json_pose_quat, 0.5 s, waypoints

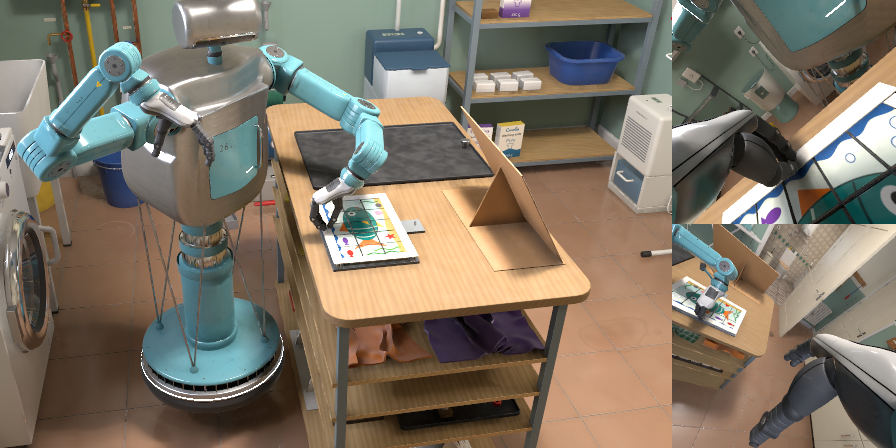R 359 -400 363, 0 0 -100, 92 38 0, 96, tips 15 -12 123, 21 106 124, 4 106 125. L 455 -5 36, 0 0 -100, 68 73 0, 1, tips 15 -38 123, 23 -53 124, 6 -56 124. Base. Camera 1394 -1398 1050, -47 72 -52, 83 56 2
{"right": {"position": [0.359, -0.400, 0.363], "rotation": [0.001, 0.555, 0.832, -0.001], "gripper": 0.096, "thumb": [0.015, -0.012, 0.123], "index": [0.021, 0.106, 0.124], "middle": [0.004, 0.106, 0.125]}, "left": {"position": [0.455, -0.005, 0.036], "rotation": [0.002, 0.368, 0.930, -0.001], "gripper": 0.001, "thumb": [0.015, -0.038, 0.123], "index": [0.023, -0.053, 0.124], "middle": [0.006, -0.056, 0.124]}, "base": [0.000, 0.000, 0.000]}

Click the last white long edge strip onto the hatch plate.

{"right": {"position": [0.360, -0.400, 0.363], "rotation": [0.000, 0.555, 0.832, -0.001]}, "left": {"position": [0.455, -0.005, 0.022], "rotation": [0.000, 0.369, 0.930, 0.000], "gripper": 0.000, "thumb": [0.016, -0.041, 0.123], "index": [0.024, -0.056, 0.124], "middle": [0.006, -0.056, 0.125]}}
